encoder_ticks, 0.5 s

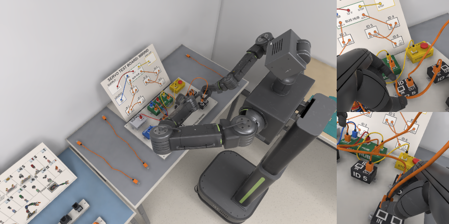R joints 66 47 -110 126 5 -56 120, 414 -60 886, 4 43 -90, 100 -1 3, 2, tips 13 29 105, 13 49 105, 6 38 53, -8 36 47, -18 35 43. L joints 83 49 -113 126 25 -49 115, 450 66 951, -2 -46 -89, -100 0 2, 18, tips 13 -18 104, 13 -61 105, 5 -36 62, -8 -34 56, -18 -33 50. Torso joints 789. Base. Camera -21 725 2067, 37 -40 -84, -75 -66 -2
2801,2582,796,3480,2101,1411,3410,2,13,29,105,13,49,105,6,38,53,-8,36,47,-18,35,43,2995,2601,766,3485,2327,1489,3358,18,13,-18,104,13,-61,105,5,-36,62,-8,-34,56,-18,-33,50,789,0,0,2048

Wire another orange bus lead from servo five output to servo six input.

2784,2569,795,3456,2098,1408,3412,0,15,44,100,15,36,100,5,38,53,-9,36,47,-18,35,42,2995,2601,766,3485,2327,1489,3358,18,13,-17,104,13,-61,105,5,-36,62,-8,-34,56,-17,-33,49,789,0,0,2048
